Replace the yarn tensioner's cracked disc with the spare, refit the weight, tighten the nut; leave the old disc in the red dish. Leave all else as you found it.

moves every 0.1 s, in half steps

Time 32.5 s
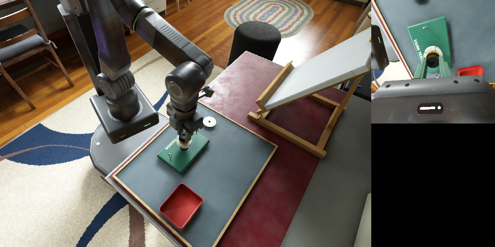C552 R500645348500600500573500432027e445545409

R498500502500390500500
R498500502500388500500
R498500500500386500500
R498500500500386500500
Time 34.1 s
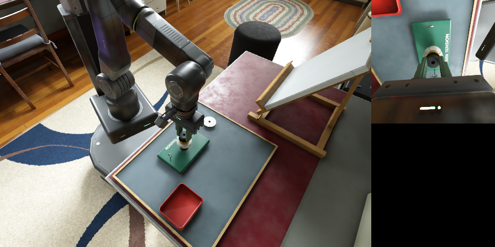C552 R500645347500600500416500554027e445545409

R498500502500386500500
R498500502500388500500
R500502502500390500500
R500502502500410500500
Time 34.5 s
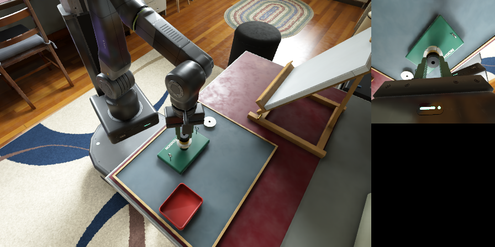C552 R500644347500600500403500475027e445545410

R498502502500434500500
R498498502500462500500
R498496502500482500500
hold
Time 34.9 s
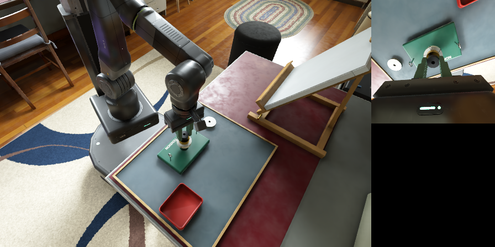C552 R500644348500600499416500445027e445545410

hold
hold
R500486500
R498472498
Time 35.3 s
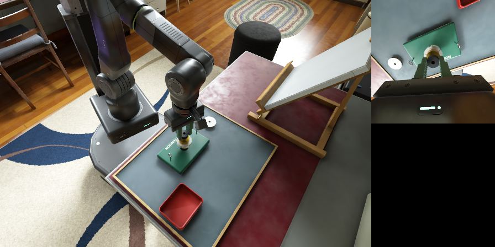C552 R500642347500600499417500445027e445545410

R486464486500506500500
R469468470502512500500
R451492449502518500500
R439520435500522500500
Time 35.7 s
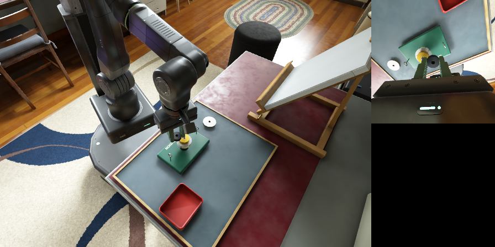C552 R492638340500600501412501453027e442544410

R437544431498524500500
R439558435498524500500
R447572444498522500500
R456580452500522500500
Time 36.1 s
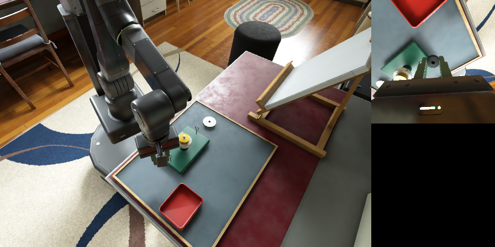C552 R480650326501600500405501469027e445546400

R468578466500520500500
R481570481498516502500
R491554493498508502500
R498538500498504500510
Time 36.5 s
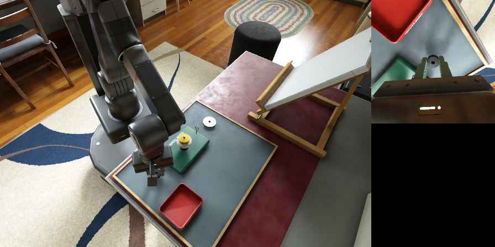C552 R477664322500600500402500478027e450550391

R500520502
hold
hold
hold
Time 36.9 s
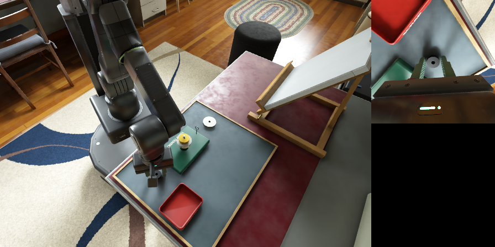C552 R477665322500600500402500479037e450550390

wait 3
R500472500496496499500
R502440502491492495517
R509412509485484492500
R519404517478480489500
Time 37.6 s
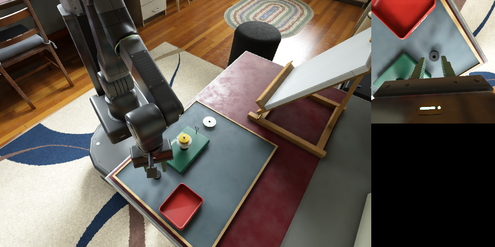C552 R478654323503600494404501473037e445547398

R531406532474476490500
R544418546474476490500
R556438560476476490500
R563458569476478488500
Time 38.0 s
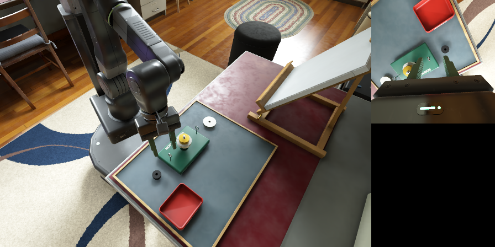C552 R487636332514596476410502456054e434543417

R566486575476478488500
R564510571478478489500
R546528547485484492500
R524536525491490493500
